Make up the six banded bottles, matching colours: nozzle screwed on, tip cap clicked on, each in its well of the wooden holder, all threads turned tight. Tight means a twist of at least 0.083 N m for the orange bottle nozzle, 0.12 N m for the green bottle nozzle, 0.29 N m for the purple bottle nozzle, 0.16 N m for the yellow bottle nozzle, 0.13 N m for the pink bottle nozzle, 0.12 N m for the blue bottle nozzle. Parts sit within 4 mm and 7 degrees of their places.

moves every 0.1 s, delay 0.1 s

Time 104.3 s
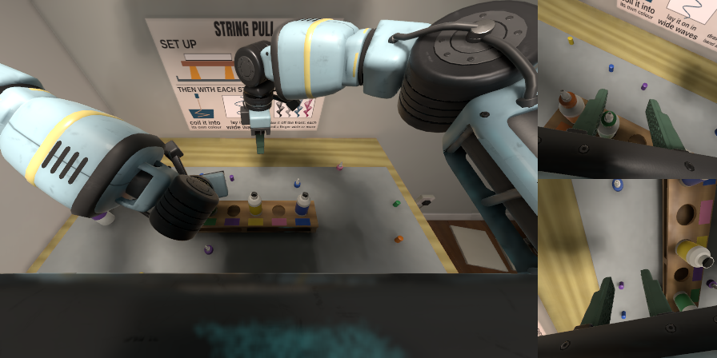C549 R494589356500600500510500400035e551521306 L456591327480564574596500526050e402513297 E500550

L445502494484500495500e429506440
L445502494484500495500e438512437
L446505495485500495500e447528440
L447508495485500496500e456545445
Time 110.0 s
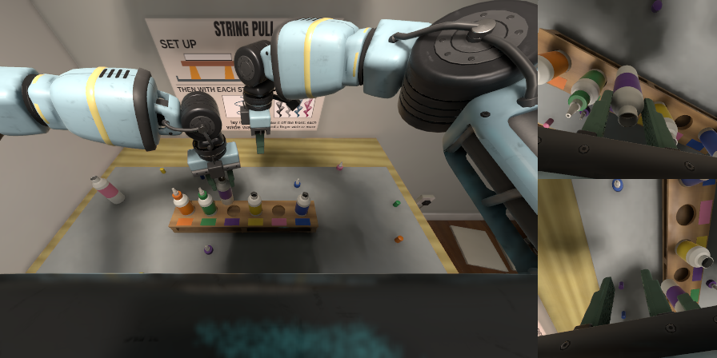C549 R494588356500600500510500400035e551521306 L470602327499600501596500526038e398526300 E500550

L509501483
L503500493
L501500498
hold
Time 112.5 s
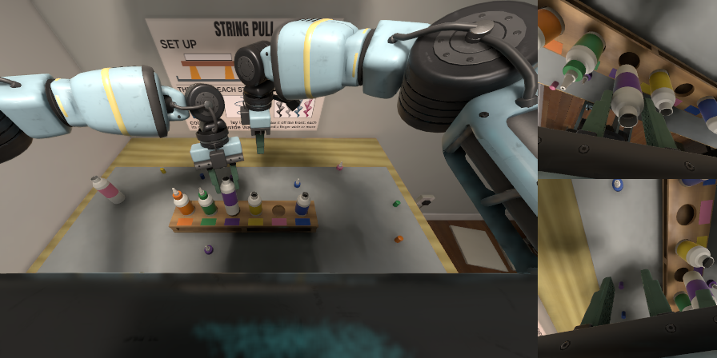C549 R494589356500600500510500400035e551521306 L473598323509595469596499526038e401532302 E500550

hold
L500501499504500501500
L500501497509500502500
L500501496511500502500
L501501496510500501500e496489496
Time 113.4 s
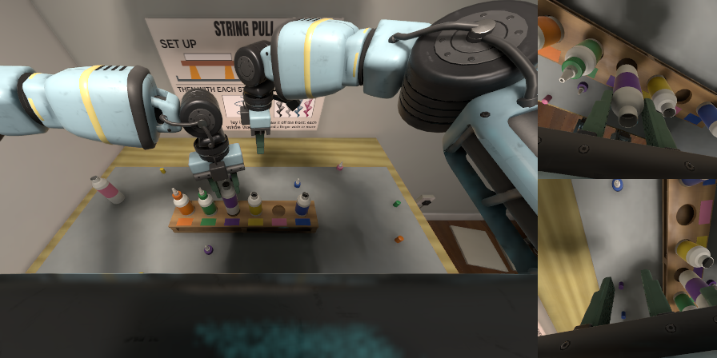C549 R494588356500600500510500400035e551521306 L474599321506599490597496526038e398526300 E500550

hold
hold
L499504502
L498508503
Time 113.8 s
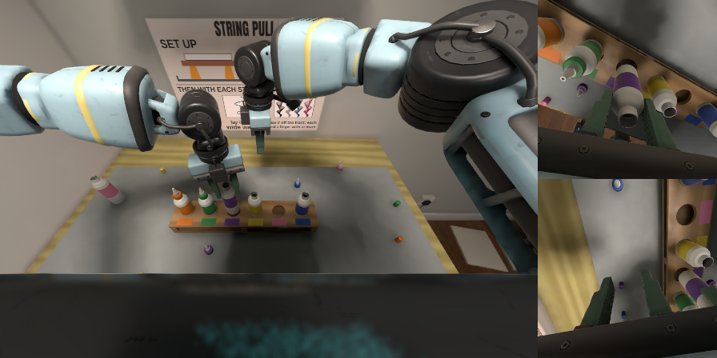C549 R494588356500600500510500400035e551521306 L473599320506599491597496526038e398526300 E500550

L499511502
L500512500
L500515500
L500518500
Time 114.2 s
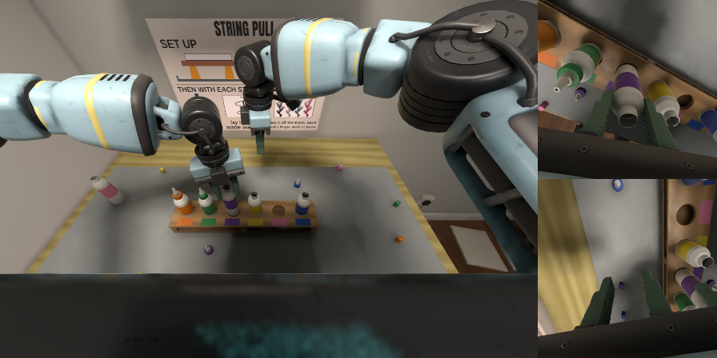C549 R494588356500600500510500400035e551521306 L473603321507599491596496526038e398528300 E500550

L500517500501500500500
L500512500
L500506500
L500502500
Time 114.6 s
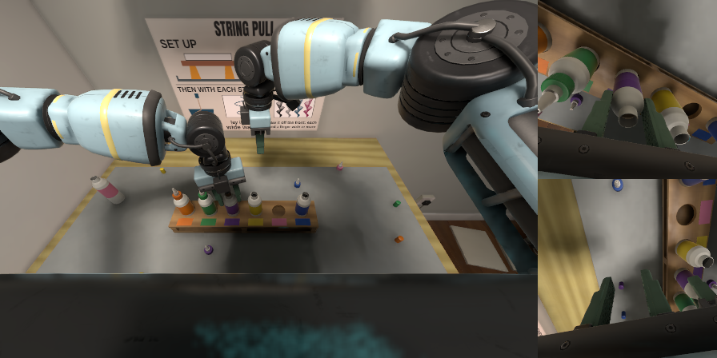C549 R494588356500600500510500400035e551521306 L473610321506599492597496526038e399532301 E500550

hold
hold
L500500500499500500513
hold
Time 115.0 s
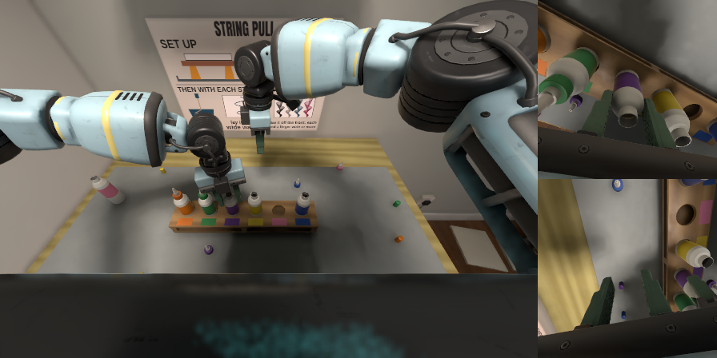C549 R494588356500600500510500400035e551521306 L473610321506599492597496526038e399532301 E500550

hold
L500500500
R503501501500497500500 L500496500
R509504502500491500500 L500489500
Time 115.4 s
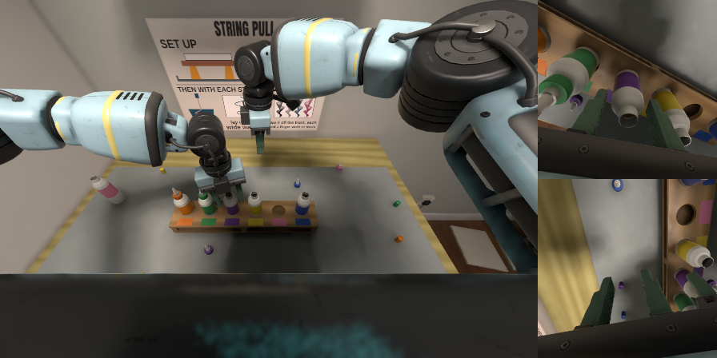C549 R494588356500600500510500401035e551521306 L473610321506599491597496526051e399532301 E500550

R517508505500483500500 L499478500e498486496
R526511507500474501500 L497467500e496480493
R535514509501465501500 L490462502501499500500
R541518511501458500500 L480465503
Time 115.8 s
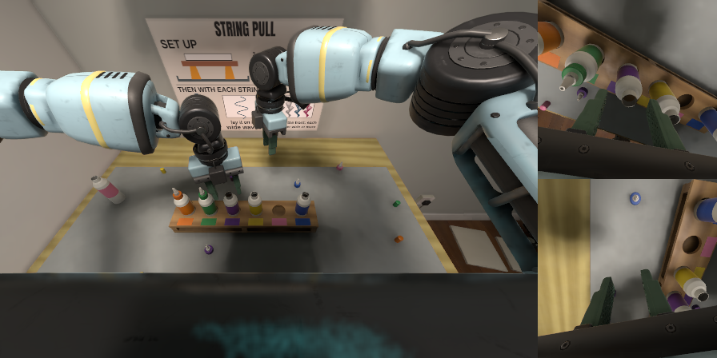C549 R503592359499600500540500408035e557523307 L472600322506599492596496526051e398527300 E500550

R544520512501454500500e532513503 L466476505500499501500
R544519513500453500500e531513500 L453487508501499501500
R545519513500453500500e530515499 L445497509501499501500
R545519513501453501500e529515498 L443500509501499501500
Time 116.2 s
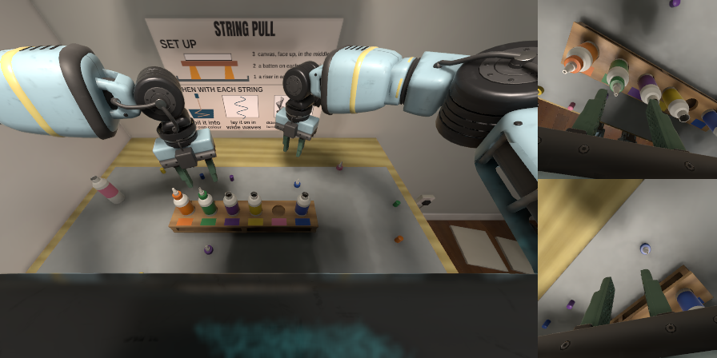C549 R522601363500600500589500454035e571529308 L455590324506600494596496528051e386524292 E500550

R546521512501452501500e527516497 L442503509501498502500
R545520512501452500500e524516496 L443506509501498502500
R544519513501453500500e521516496 L444508510501499501500
R544520512501454500500e519517496 L444509509501499501500
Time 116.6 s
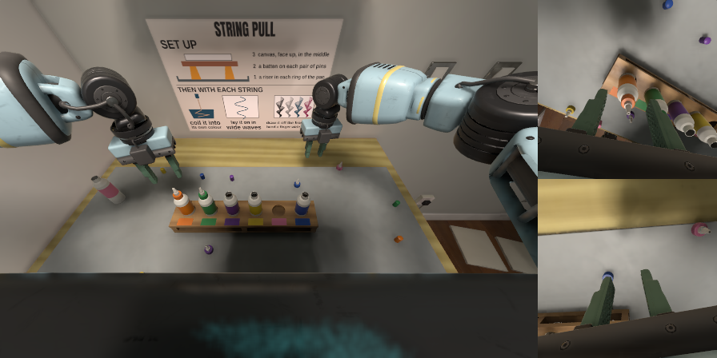C549 R542610368500600500597500523035e583535306 L430592329504600495595498530051e372527280 E500550

R544518512501455500500e516516496 L445508510502498502500
R542517512501455500500e514520496 L446507509
R541519511501457500500e512523496 L445509509501498502500
R536516510501463500500e508517497 L444508510
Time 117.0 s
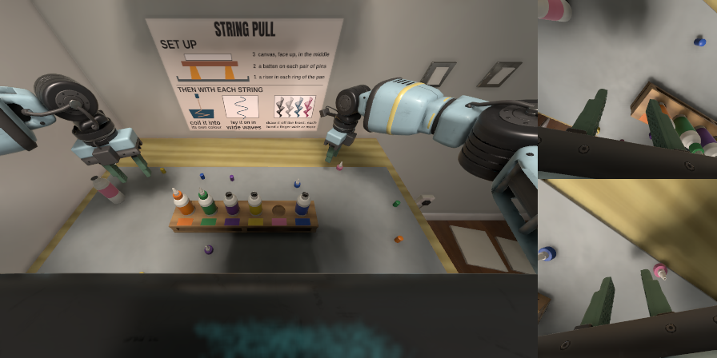C549 R561618373500600500562500578035e590543305 L406596333503600497595499532051e364532270 E500550

R529512509501469500500 L443508510501499501500
R519510505501478500500 L443510509501498501500
R510505503501488500500 L447508509502498502500
R505502502500495500500 L453506508
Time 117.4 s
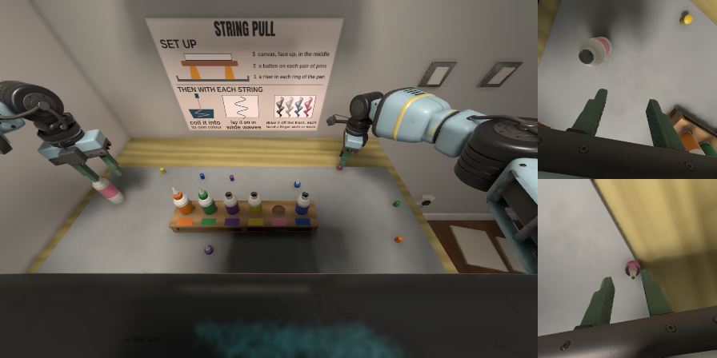C549 R572622376499600500527500596035e593549303 L382599338501600498594499534051e361536264 E500550

L463505506501499501500e500499500
L475504504e500499500
L486502503
L494502501
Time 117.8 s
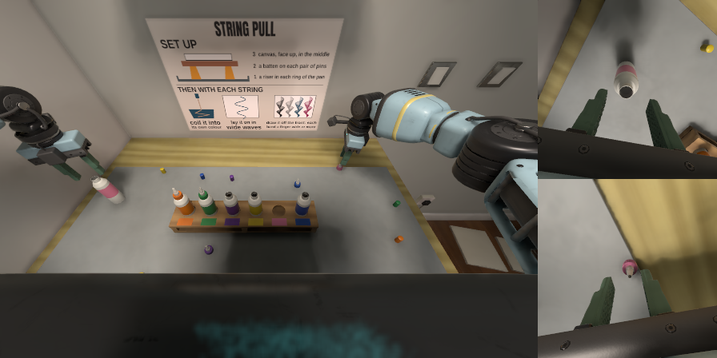C549 R573623376499600500524500597035e592550303 L368601340501600500594500535051e360536263 E500550

hold
hold
hold
L501508500
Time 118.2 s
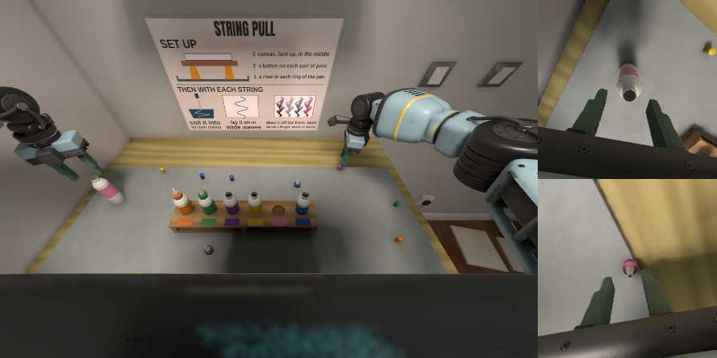C549 R573623376500600500524500597035e593550303 L367601340500600500594500535051e360536263 E500550

L501516501
L501525501500500501500
L500529501
L500526500
